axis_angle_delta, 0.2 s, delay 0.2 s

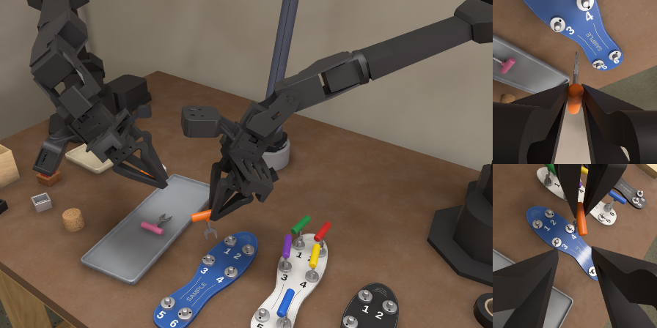R 373 0 180, -16 61 -78, 78 56 27, 28. L 347 75 131, 39 -36 -85, 74 67 5, 10. Camera 783 356 564, -74 -38 -56, -47 88 1

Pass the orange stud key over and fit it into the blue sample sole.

right position: -0.3 0.7 -0.9; rotation: 0.35 -0.84 0.41 0.3
left position: -0.4 -1.7 0.7; rotation: -0.27 -0.01 -0.96 5.7; gripper: 0.0
